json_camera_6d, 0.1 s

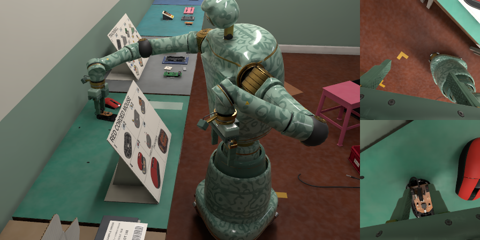R -379 -49 1709, -1 87 49, 32 -46 83, 34. L 138 101 1161, 1 85 53, -34 -50 80, 110. Base. Camera 903, -1 -85 -53
{"right": {"position": [-0.379, -0.049, 1.709], "rotation": [-0.948, -0.161, 0.274, 0.318, -0.457, 0.830], "gripper": 0.034}, "left": {"position": [0.138, 0.101, 1.161], "rotation": [-0.941, 0.185, -0.282, -0.337, -0.501, 0.797], "gripper": 0.110}, "base": [0.000, 0.000, 0.000]}

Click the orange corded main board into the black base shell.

{"right": {"position": [-0.374, -0.069, 1.685], "rotation": [-0.974, -0.113, 0.196, 0.226, -0.495, 0.839], "gripper": 0.026}, "left": {"position": [0.138, 0.101, 1.161], "rotation": [-0.941, 0.184, -0.282, -0.337, -0.501, 0.797], "gripper": 0.110}, "base": [0.000, 0.000, 0.000]}
